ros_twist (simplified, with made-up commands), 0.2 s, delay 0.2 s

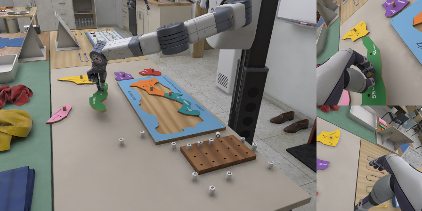R 500 -361 369, 0 0 -100, 100 0 0, 96, tips 15 -12 123, 21 106 124, 4 106 125, -13 107 122, -28 104 102. L 654 184 72, 0 1 -100, -44 90 1, 5, tips 16 -38 124, 24 -59 125, 6 -56 125, -10 -40 60, -21 -40 55. Base. Camera 410 1294 549, -2 -89 -46, -100 2 1

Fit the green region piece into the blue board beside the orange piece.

right_twist: {linear: {x: 0.000, y: 0.000, z: 0.000}, angular: {x: 0.00, y: 0.00, z: 0.00}}
right_gripper: {position: 0.096}
right_thumb: {thumb_x: 0.000, thumb_y: 0.000, thumb_z: 0.000}
right_index: {index_x: 0.000, index_y: 0.000, index_z: 0.000}
right_middle: {middle_x: 0.000, middle_y: 0.000, middle_z: 0.000}
right_ring: {ring_x: 0.000, ring_y: 0.000, ring_z: 0.000}
right_little: {little_x: 0.000, little_y: 0.000, little_z: 0.000}
left_twist: {linear: {x: 0.001, y: -0.001, z: 0.012}, angular: {x: 0.00, y: 0.00, z: 0.00}}
left_gripper: {position: 0.000}
left_thumb: {thumb_x: -0.005, thumb_y: 0.006, thumb_z: 0.001}
left_index: {index_x: 0.000, index_y: 0.000, index_z: 0.000}
left_middle: {middle_x: 0.000, middle_y: -0.004, middle_z: 0.005}
left_ring: {ring_x: 0.000, ring_y: 0.000, ring_z: 0.000}
left_little: {little_x: -0.002, little_y: -0.005, little_z: -0.010}
cmd_vel: {linear: {x: 0.000, y: 0.000}, angular: {z: 0.00}}
